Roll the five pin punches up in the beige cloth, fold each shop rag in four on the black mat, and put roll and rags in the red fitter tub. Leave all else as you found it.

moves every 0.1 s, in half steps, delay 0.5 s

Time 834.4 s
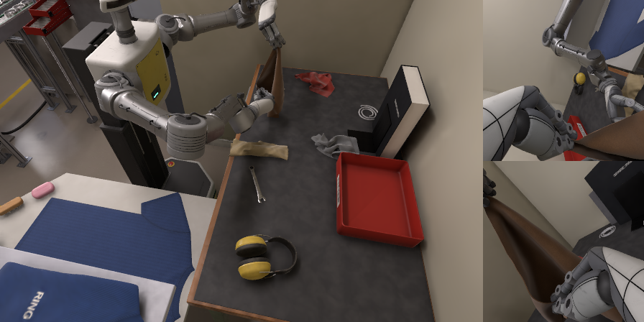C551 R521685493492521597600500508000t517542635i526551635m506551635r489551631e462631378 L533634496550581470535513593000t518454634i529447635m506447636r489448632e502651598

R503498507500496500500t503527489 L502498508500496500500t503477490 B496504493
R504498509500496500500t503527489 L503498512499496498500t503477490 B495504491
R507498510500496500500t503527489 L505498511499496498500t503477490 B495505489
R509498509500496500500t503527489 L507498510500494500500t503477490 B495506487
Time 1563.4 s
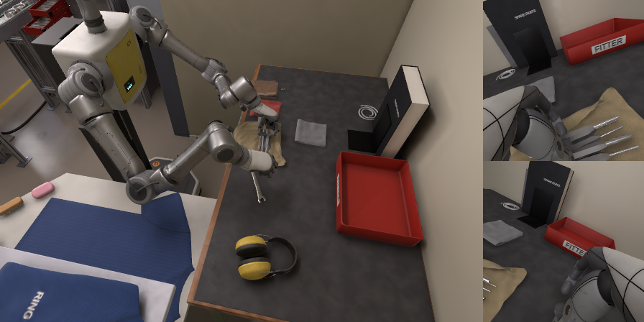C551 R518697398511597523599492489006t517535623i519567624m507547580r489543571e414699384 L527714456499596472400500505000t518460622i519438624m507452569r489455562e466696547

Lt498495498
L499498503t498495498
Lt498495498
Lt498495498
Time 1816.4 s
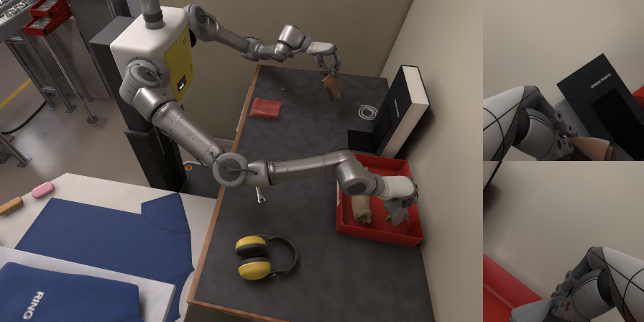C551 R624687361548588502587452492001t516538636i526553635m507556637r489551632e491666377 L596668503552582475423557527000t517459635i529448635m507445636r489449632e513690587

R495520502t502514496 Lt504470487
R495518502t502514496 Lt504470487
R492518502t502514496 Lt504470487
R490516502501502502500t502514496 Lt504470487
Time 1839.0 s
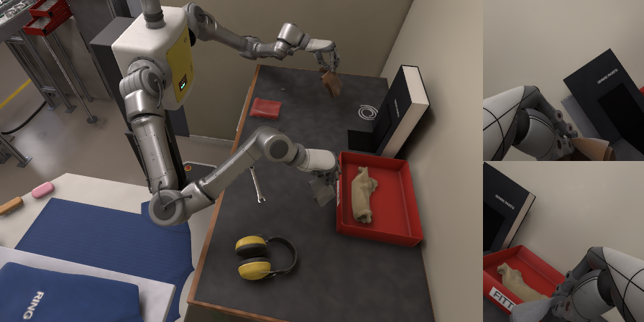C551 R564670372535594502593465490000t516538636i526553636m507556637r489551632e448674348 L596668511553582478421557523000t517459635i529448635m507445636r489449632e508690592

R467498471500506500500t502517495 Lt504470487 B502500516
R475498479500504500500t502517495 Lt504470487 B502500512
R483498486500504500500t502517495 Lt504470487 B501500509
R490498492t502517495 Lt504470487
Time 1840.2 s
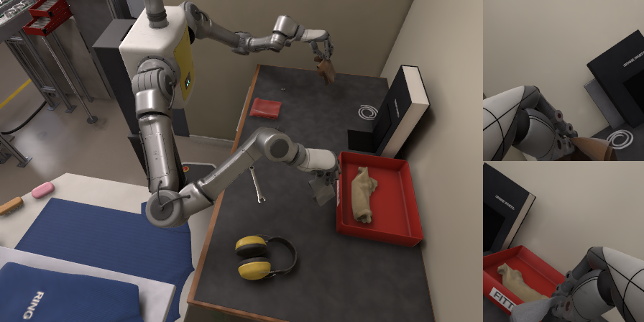C551 R563670372535594503593466490000t516538636i526553636m507556637r489551632e447671346 L595668531555582484419557515000t517459635i529448635m507445636r489449632e500690601

Rt502517495 Lt504470487
Rt502517495 Lt504470487
Rt502517495 Lt504470487
Rt502517495 Lt504470487
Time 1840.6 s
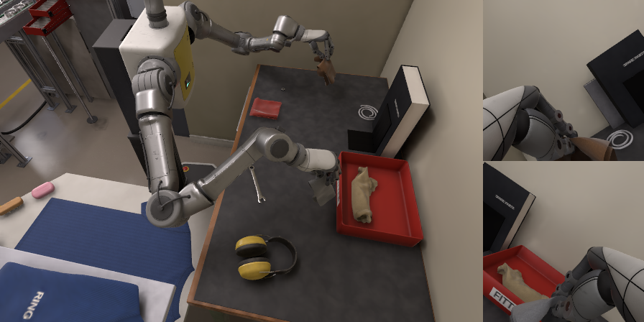C551 R564670372535594503593466490000t516538636i526553636m507556637r489551632e447671346 L595668531555582484419557515000t517459635i529448635m507445636r489449632e500690601

Rt502517495 Lt504470487
Rt502517495 Lt504470487
Rt502517495 Lt504470487
Rt502517495 Lt504470487
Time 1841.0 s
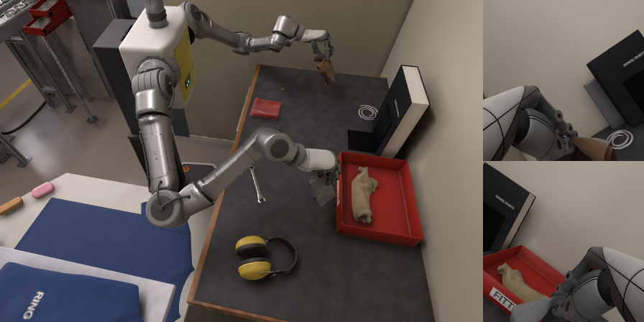C551 R564670372535594503593466490000t516538636i526553636m507556637r489551632e447671346 L595668531555582484419557515000t517459635i529448635m507445636r489449632e500690601

Rt502517495 Lt504470487
Rt502517495 Lt504470487
Rt502517495 Lt504470487
Rt502517495 Lt504470487
Rt502517495 Lt504470487
Rt502517495 Lt504470487
Rt502517495 Lt504470487
Rt502517495 Lt504470487
Rt502517495 Lt504470487
Rt502517495 Lt504470487
Rt502517495 Lt504470487
Rt502517495 Lt504470487
Rt502517495 Lt504470487
Rt502517495 Lt504470487
Rt502517495 Lt504470487
R498500501t502517495 Lt504470487
R499502503t502517495 Lt504470487
R501508502t502517495 Lt504470487
R501512502t502517495 Lt504470487
R503516501t502517495 Lt504470487
R503518501t502517495 Lt504470487
R505520502t502517495 Lt504470487
R505520502t502517495 Lt504470487
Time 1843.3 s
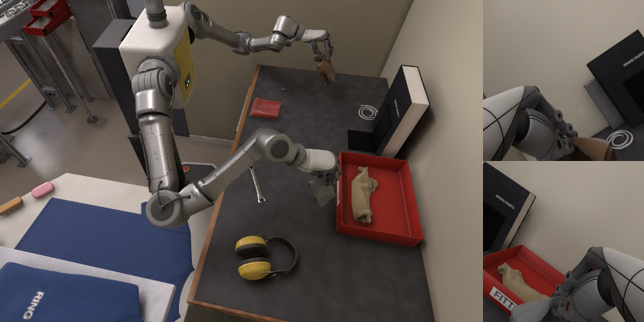C551 R564672372535594503593466490000t516538636i526553636m507556637r489551632e447672346 L595668531555582484419557515000t517459635i529448635m507445636r489449632e500690601

R505522502499500503500t502517495 Lt504470487
R504522500t502517495 Lt504470487
R504520500t502517495 Lt504470487
R505520502t502517495 Lt504470487
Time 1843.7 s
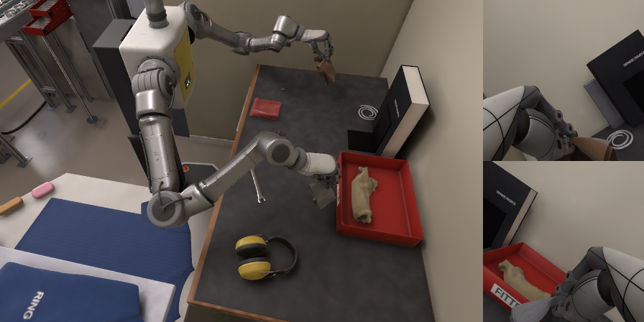C551 R565676372535594503593466490000t516538636i526553636m507556637r489551632e447674347 L595668531555582484419557515000t517459635i529448635m507445636r489449632e500690601

R507520501t502517495 Lt504470487
R509520500t502517495 Lt504470487
R511518499t502517495 Lt504470487
R513518499501500502500t502517495 Lt504470487
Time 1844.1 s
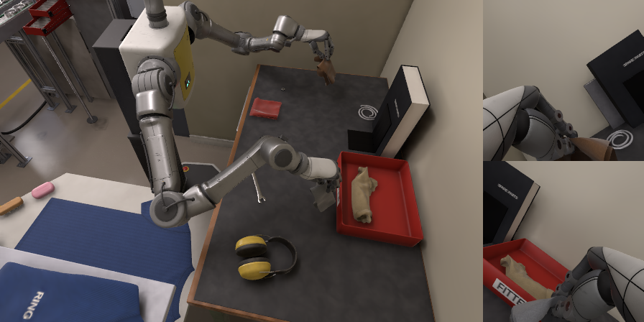C551 R567681372533594502594467490000t516538636i526553636m507556637r489551632e448677348 L595668531555582484419557515000t517459635i529448635m507445636r489449632e500690601

R515516500t502517495 Lt504470487
R515512500t502517495 Lt504470487
R517510499498500501500t502517495 Lt504470487
R519508498t502517495 Lt504470487
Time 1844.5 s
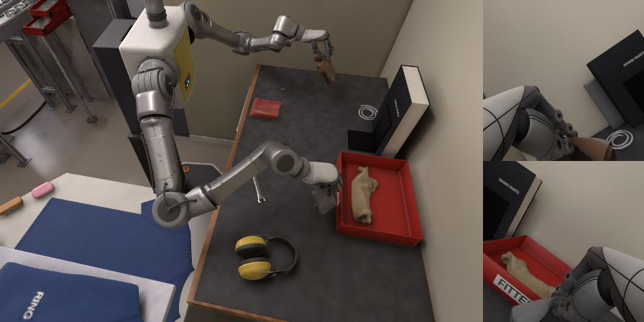C551 R569686372533594502594467490000t516538636i526553636m507556637r489551632e449679350 L595668531555582484419557515000t517459635i529448635m507445636r489449632e500690601

R521506497499500503500t502517495 Lt504470487
R521506497t502517495 Lt504470487
R521504497t502517495 Lt504470487
R521504497501500502500t502517495 Lt504470487
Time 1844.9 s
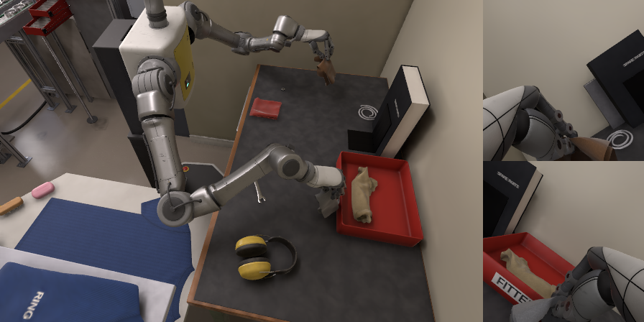C551 R573690371532595502594468490000t516538636i526553636m507556637r489551632e452680351 L595668531555582484419557515000t517459635i529448635m507445636r489449632e500690601

R522502499t502517495 Lt504470487
R523502496t502517495 Lt504470487
R523502496t502517495 Lt504470487
R521504497500500500500t502517495 Lt504470487
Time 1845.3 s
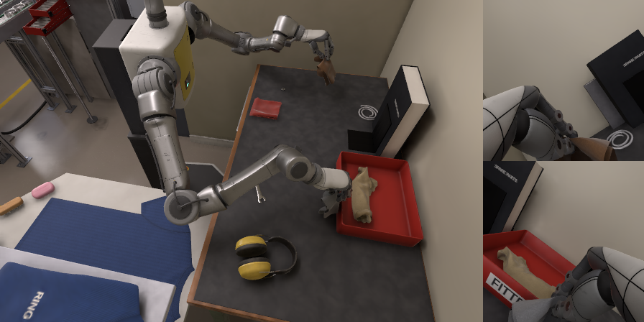C551 R579692370530595502595470491000t516538636i526553636m507555637r489551632e457680353 L595668531555582484419557515000t517459635i529448635m507445636r489449632e500690601

R521504497t502517495 Lt504470487
R521502497t502517495 Lt504470487
R521504497498500501500t502517495 Lt504470487
R521504497t502517495 Lt504470487
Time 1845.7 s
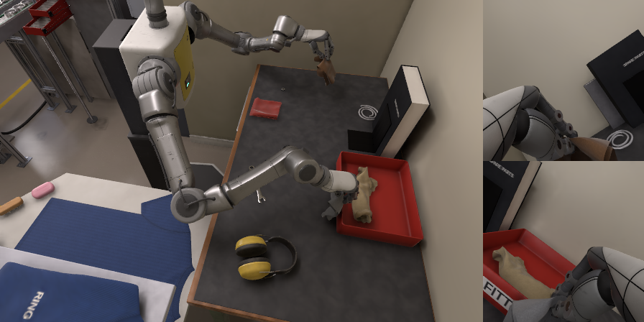C551 R584693369529596503595471491000t516538636i526553636m507555637r489551632e462680354 L595668531555582484419557515000t517459635i529448635m507445636r489449632e500690601

R522504499500500500500t502517495 Lt504470487
R521504497t502517495 Lt504470487
R519502498500500500500t502517495 Lt504470487
R516502497t502517495 Lt504470487
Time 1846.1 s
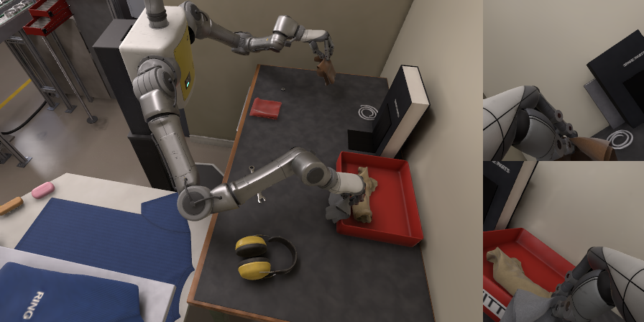C551 R589694368529596503595472491000t516538636i526553636m507556637r489551632e466679356 L595668531555582484419557515000t517459635i529448635m507445636r489449632e500690601

R513502499t502517495 Lt504470487
R508502498t502517495 Lt504470487
Rt502517495 Lt504470487
Rt502517495 Lt504470487
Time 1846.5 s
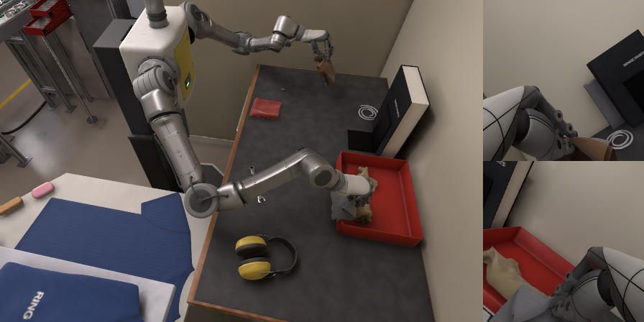C551 R593696367528596503596472491000t516538636i526553636m507555637r489551632e470679358 L595668531555582484419557515000t517459635i529448635m507445636r489449632e500690601

R499496503500500500500t502517495 Lt504470487
Rt502517495 Lt504470487
Rt502517495 Lt504470487
Rt502517495 Lt504470487
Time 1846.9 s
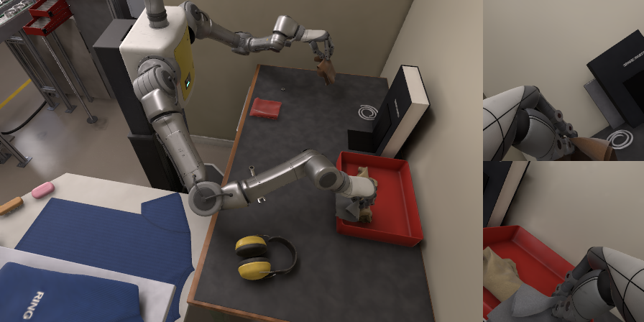C551 R596697367528596503596472491000t516538636i526553636m507555637r489551632e472679359 L595668531555582484419557515000t517459635i529448635m507445636r489449632e500690601

Rt502517495 Lt504470487
Rt502517495 Lt504470487
Rt502517495 Lt504470487
Rt502517495 Lt504470487
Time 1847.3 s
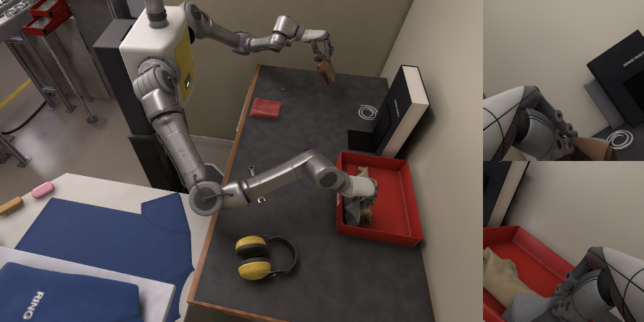C551 R596697367528596503596472491000t516538636i526553636m507555637r489551632e473679359 L595668531555582484419557515000t517459635i529448635m507445636r489449632e500690601

Rt502517495 Lt504470487
Rt502517495 Lt504470487
Rt502517495 Lt504470487
Rt502517495 Lt504470487
Rt502517495 Lt504470487
Rt502517495 Lt504470487
Rt502517495 Lt504470487
Rt502517495 Lt504470487
Rt502517495 Lt504470487
Rt502517495 Lt504470487
Rt502517495 Lt504470487
Rt502517495 Lt504470487
Rt502517495 Lt504470487
Rt502517495 Lt504470487
Rt502517495 Lt504470487
Rt502517495 Lt504470487
Rt502517495 Lt504470487
Rt502517495 Lt504470487
Rt502517495 Lt504470487
Rt502517495 Lt504470487
Rt502517495 Lt504470487
Rt502517495 Lt504470487
Rt502517495 Lt504470487
Rt502517495 Lt504470487
Rt502517495 Lt504470487
Rt502517495 Lt504470487
Rt502517495 Lt504470487
Rt502517495 Lt504470487
Rt502517495 Lt504470487
Rt502517495 Lt504470487
Rt502517495 Lt504470487
Rt502517495 Lt504470487
Rt502517495 Lt504470487
Rt502517495 Lt504470487
Rt502517495 Lt504470487
Rt502517495 Lt504470487
R498498501t502517495 Lt504470487
R500500500t502517495 Lt504470487
R504500500t502517495 Lt504470487
R508500498499500498500t502517495 Lt504470487
R511502499t502517495 Lt504470487
R513504499499500498500t502517495 Lt504470487
R514504496t502517495 Lt504470487
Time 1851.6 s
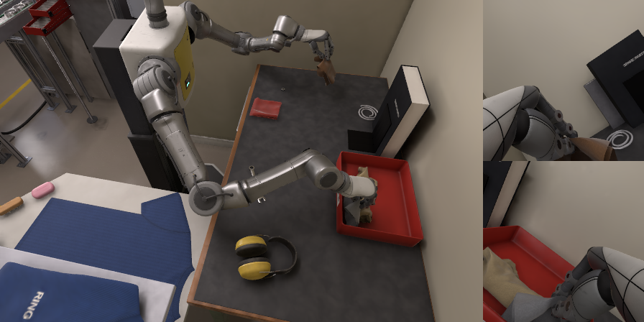C551 R596697367528596503596472491000t516538636i526553636m507556637r489551632e473679359 L595668531555582484419557515000t517459635i529448635m507445636r489449632e500690601

R514504496500500496500t502517495 Lt504470487
R514504498t502517495 Lt504470487
R514504498t502517495 Lt504470487
R516504497499500498500t502517495 Lt504470487
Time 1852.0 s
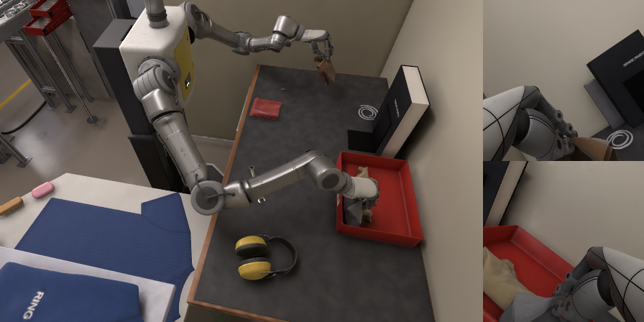C551 R599698366529596503595472491000t516538636i526553636m507556637r489551632e475679360 L595668531555582484419557515000t517459635i529448635m507445636r489449632e500690601

R514506498498500496500t502517495 Lt504470487
R514506496t502517495 Lt504470487
R514504498t502517495 Lt504470487
R514504498500502496500t502517495 Lt504470487
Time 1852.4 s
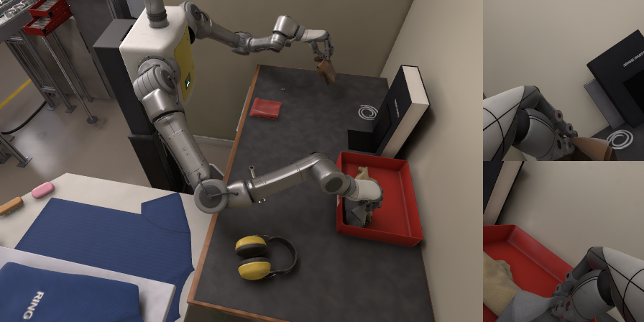C551 R602699365530595503595470491000t516538636i526553636m507556637r489551632e477679362 L595668531555582484419557515000t517459635i529448635m507445636r489449632e500690601

R514504498t502517495 Lt504470487
R514504498500500496500t502517495 Lt504470487
R514504496498500496500t502517495 Lt504470487
R514506496498500496500t502517495 Lt504470487
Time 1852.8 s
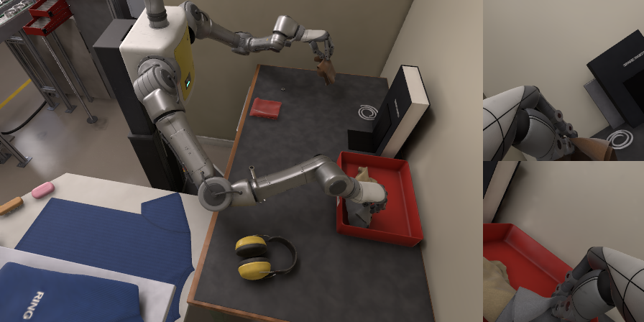C551 R606701364532595502595469491000t516538636i526553636m507556637r489551632e480679364 L595668531555582484419557515000t517459635i529448635m507445636r489449632e500690601

R514506498500500496500t502517495 Lt504470487
R515506500499500494500t502517495 Lt504470487
R514506498t502517495 Lt504470487
R514506496500502496500t502517495 Lt504470487
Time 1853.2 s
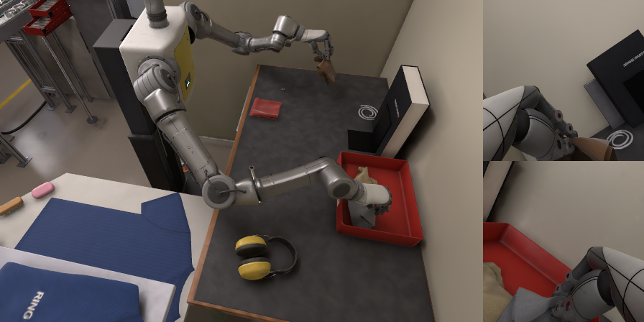C551 R610702363534594502594466491000t516538636i526553636m507556637r489551632e482679366 L595668531555582484419557515000t517459635i529448635m507445636r489449632e500690601

R513506499500502496500t502517495 Lt504470487
R513506499499500494500t502517495 Lt504470487
R514504498t502517495 Lt504470487
R514504498498500496500t502517495 Lt504470487
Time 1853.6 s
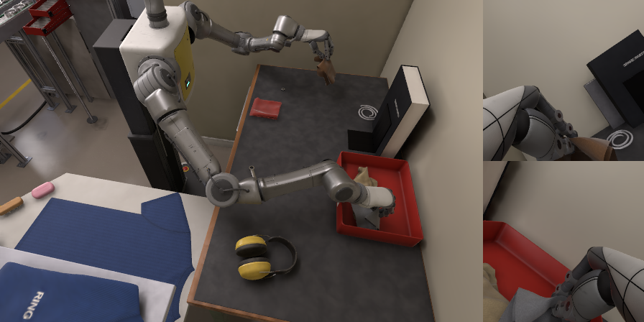C551 R614704363537593502593463491000t516538636i526553636m507556637r489551632e485680368 L595668531555582484419557515000t517459635i529448635m507445636r489449632e500690601

R514506498499500494500t502517495 Lt504470487
R513506499t502517495 Lt504470487
R513504499500502496500t502517495 Lt504470487
R514504498498502495500t502517495 Lt504470487
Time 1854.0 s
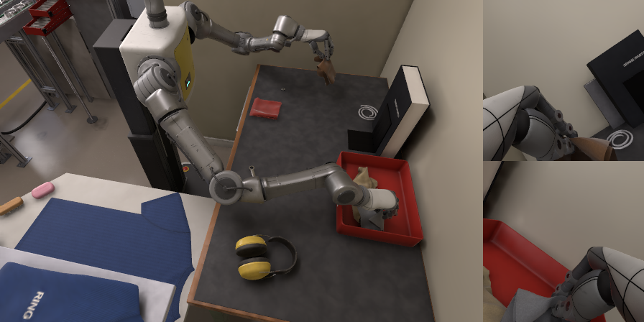C551 R618706362540592502591460491000t516538636i526553636m507556637r489551632e487680371 L595668531555582484419557515000t517459635i529448635m507445636r489449632e500690601

R514506498498500495500t502517495 Lt504470487
R513506499500500496500t502517495 Lt504470487
R510504498500500496500t502517495 Lt504470487
R506502499t502517495 Lt504470487
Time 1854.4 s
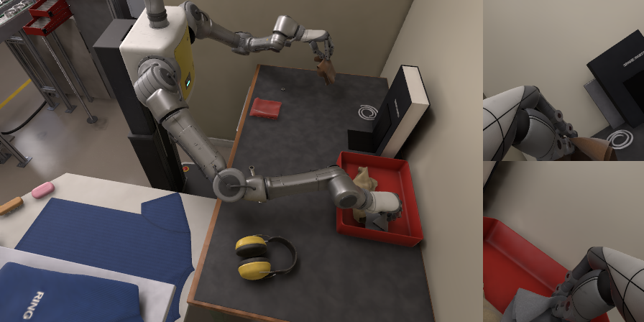C551 R621708361543590502590458491000t516538636i526553636m507556637r489551632e490680373 L595668531555582484419557515000t517459635i529448635m507445636r489449632e500690601

R504500500499502498500t502517495 Lt504470487
Rt502517495 Lt504470487
R498498501499500498500t502517495 Lt504470487
Rt502517495 Lt504470487
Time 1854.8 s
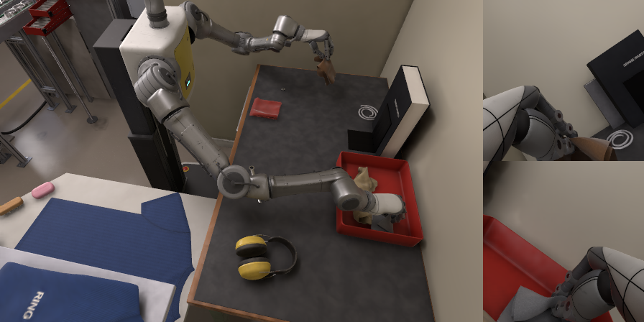C551 R625710360546589501589455491000t516538636i526553636m507556637r489551632e493680376 L595668531555582484419557515000t517459635i529448635m507445636r489449632e500690601

R496498502t502517495 Lt504470487
Rt502517495 Lt504470487
Rt502517495 Lt504470487
Rt502517495 Lt504470487
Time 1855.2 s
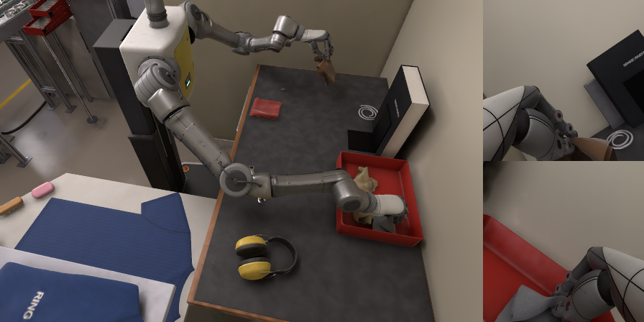C551 R626710360547588501588454490000t516538636i526553636m507556637r489551632e494680377 L595668531555582484419557515000t517459635i529448635m507445636r489449632e500690601

Rt502517495 Lt504470487
Rt502517495 Lt504470487
Rt502517495 Lt504470487
Rt502517495 Lt504470487
Rt502517495 Lt504470487
Rt502517495 Lt504470487
Rt502517495 Lt504470487
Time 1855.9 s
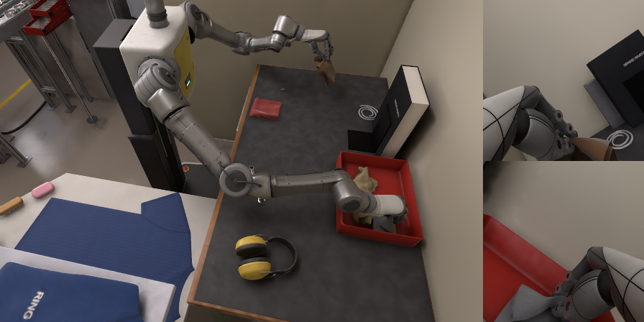C551 R626710360547588501588453491000t516538636i526553636m507556637r489551632e494680377 L595668531555582484419557515000t517459635i529448635m507445636r489449632e500690601

Rt502517495 Lt504470487
Rt502517495 Lt504470487
Rt502517495 Lt504470487
Rt502517495 Lt504470487
Rt502517495 Lt504470487
Rt502517495 Lt504470487
Rt502517495 Lt504470487
Rt502517495 Lt504470487
Rt502517495 Lt504470487
Rt502517495 Lt504470487
Rt502517495 Lt504470487
Rt502517495 Lt504470487
Rt502517495 Lt504470487
Rt502517495 Lt504470487
Rt502517495 Lt504470487
Rt502517495 Lt504470487
Rt502517495 Lt504470487
Rt502517495 Lt504470487
Rt502517495 Lt504470487
Rt502517495 Lt504470487
Rt502517495 Lt504470487
Rt502517495 Lt504470487
Rt502517495 Lt504470487
Rt502517495 Lt504470487
Rt502517495 Lt504470487
Rt502517495 Lt504470487
Rt502517495 Lt504470487
Rt502517495 Lt504470487
Rt502517495 Lt504470487
Rt502517495 Lt504470487
Rt502517495 Lt504470487
R498498501t502517495 Lt504470487
R503500501501500502500t502517495 Lt504470487
R507500501t502517495 Lt504470487
R511502499500502504500t502517495 Lt504470487
R511502499500502504500t502517495 Lt504470487
R511502499500502504500t502517495 Lt504470487
R513502499500502504500t502517495 Lt504470487
R511504499500502504500t502517495 Lt504470487
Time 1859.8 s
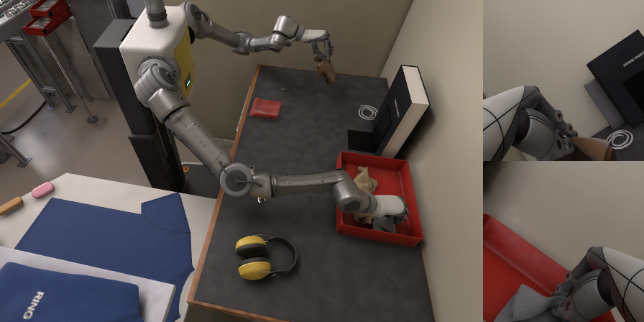C551 R627711360546589501588454490000t516538636i526553636m507556637r489551632e495678377 L595668531555582484419557515000t517459635i529448635m507445636r489449632e500690601

R511504499501502506500t502517495 Lt504470487
R511506499501502506500t502517495 Lt504470487
R507504501501502506500t502517495 Lt504470487
R503502501500502504500t502517495 Lt504470487
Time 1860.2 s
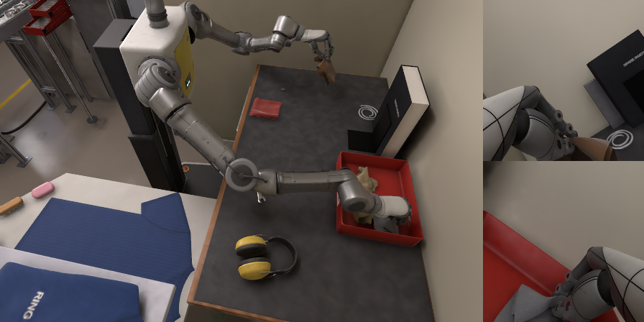C551 R630712359543590501590457489000t516538636i526553636m507556637r489551632e500675380 L595668531555582484419557515000t517459635i529448635m507445636r489449632e500690601

Rt502517495 Lt504470487
R496502502498500501500t502517495 Lt504470487
R496500502t502517495 Lt504470487
Rt502517495 Lt504470487
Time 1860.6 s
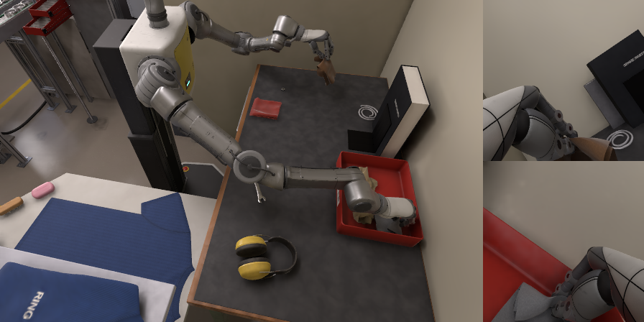C551 R633714359540592501591461488000t516538636i526554636m507556637r489551632e506669385 L595668531555582484419557515000t517459635i529448635m507445636r489449632e500690601

Rt502517495 Lt504470487
Rt502517495 Lt504470487
Rt502517495 Lt504470487
Rt502517495 Lt504470487
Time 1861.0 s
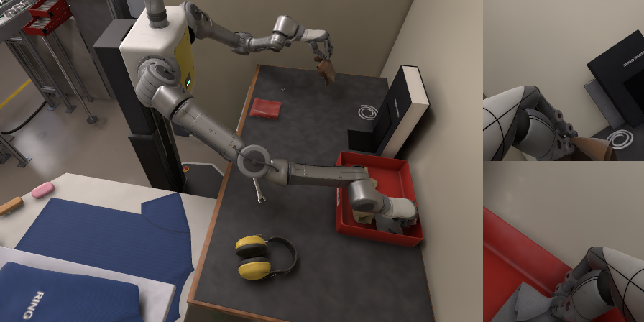C551 R634714358538592500592462487000t516538636i526554636m507556637r489551632e508668386 L595668531555582484419557515000t517459635i529448635m507445636r489449632e500690601

Rt502517495 Lt504470487
Rt502517495 Lt504470487
Rt502517495 Lt504470487
Rt502517495 Lt504470487
Rt502517495 Lt504470487
Rt502517495 Lt504470487
Rt502517495 Lt504470487
Rt502517495 Lt504470487
Rt502517495 Lt504470487
Rt502517495 Lt504470487
Rt502517495 Lt504470487
Rt502517495 Lt504470487
Rt502517495 Lt504470487
Rt502517495 Lt504470487
Rt502517495 Lt504470487
Rt502517495 Lt504470487
Rt502517495 Lt504470487
Rt502517495 Lt504470487
Rt502517495 Lt504470487
Rt502517495 Lt504470487
Rt502517495 Lt504470487
Rt502517495 Lt504470487
Rt502517495 Lt504470487
Rt502517495 Lt504470487
Rt502517495 Lt504470487
Rt502517495 Lt504470487
Rt502517495 Lt504470487
Rt502517495 Lt504470487
Rt502517495 Lt504470487
Rt502517495 Lt504470487
Rt502517495 Lt504470487
Rt502517495 Lt504470487
Rt502517495 Lt504470487
Rt502517495 Lt504470487
Rt502517495 Lt504470487
Rt502517495 Lt504470487
Rt502517495 Lt504470487
Rt502517495 Lt504470487
Rt502514496i498495498m499497497r500503500 Lt504470487
R496498502501500497500t501506497i499503499m499503498r500508500 Lt504470487
R497500503500500496500t500499498i499508500m500509499r500509500 Lt504470487
R495500504499500494500t500497499i500511500m500508499r500513501 Lt504470487
R495498504499500494500i500510499m500507499r500508500 Lt504470487
R493496503499500494500t500499500i500504500m500500499r500503500 Lt504470487
R494496505t500498500i500502500m500503501r500502499 Lt504470487
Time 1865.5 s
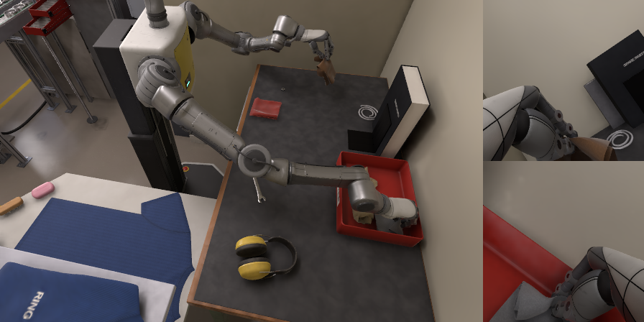C551 R634714358538592500592462487001t516538636i525554636m507557637r489553632e508668386 L595668531555582484419557515000t517459635i529448635m507445636r489449632e500690601

R495498504498500496500m500502501 Lt504470487
R496498506500500496500t499496500i500503500m500504501r500504500 Lt504470487
R494498505500502496500t500499500i500501500m500501500r500501500 Lt504470487
R491496504498502496500t499496500i500503500m500504500r500504500 Lt504470487
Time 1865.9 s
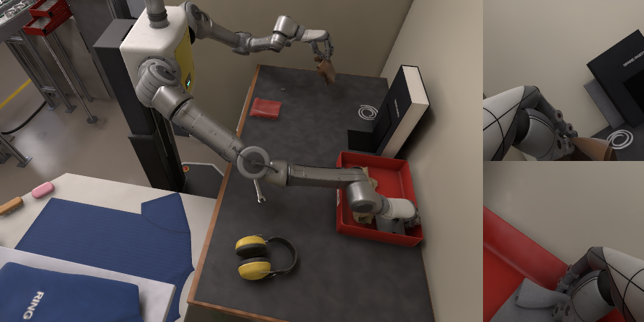C551 R635715358542591500590459488012t516536634i525565635m506564634r489565632e506671385 L595668531555582484419557515000t517459635i529448635m507445636r489449632e500690601

R489496505498500496500t500499500i500501500m500501500r500501500 Lt504470487
R488496503t499496500i500504500m500504500r500504500 Lt504470487
R488498503501500497500t500499500i500501500m500501500r500501500 Lt504470487
R491496504t499497500i500503500m500503500r500504500 Lt504470487
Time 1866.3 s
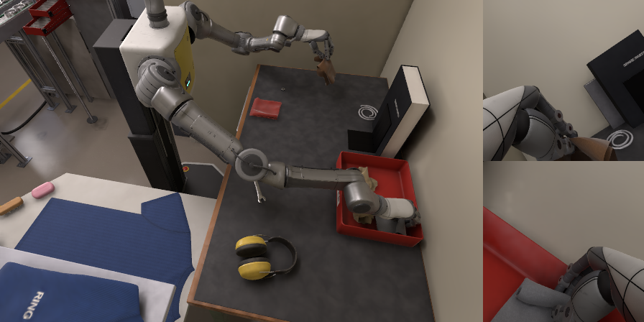C551 R635714359544590500589456487017t516534634i525567635m506567635r489567631e505673385 L595668531555582484419557515000t517459635i529448635m507445636r489449632e500690601

R491496504i500502500 Lt504470487
R493492503 Lt504470487
R495488502 Lt504470487
R496486502t500499500 Lt504470487
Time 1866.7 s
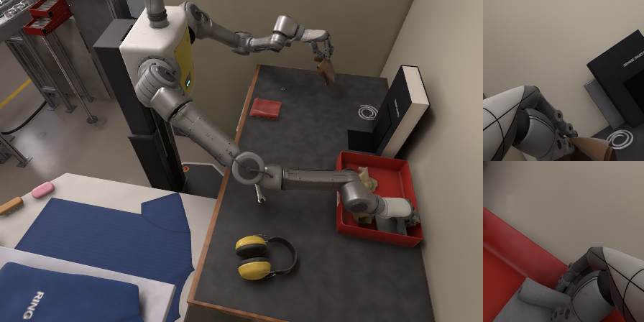C551 R633714359546589499588454487022t515531634i525570635m507570635r489570631e502676384 L595668531555582484419557515000t517459635i529448635m507445636r489449632e500690601

R498486501 Lt504470487
R499486503 Lt504470487
R498486501 Lt504470487
R498486501 Lt504470487
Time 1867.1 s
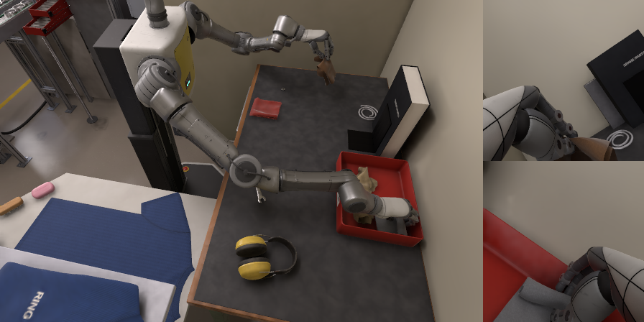C551 R632714359547588499588453487027t515529634i525572635m507572636r489573631e501677383 L595668531555582484419557515000t517459635i529448635m507445636r489449632e500690601

R498486501 Lt504470487
R498486501 Lt504470487
R498484501 Lt504470487
R499484503 Lt504470487
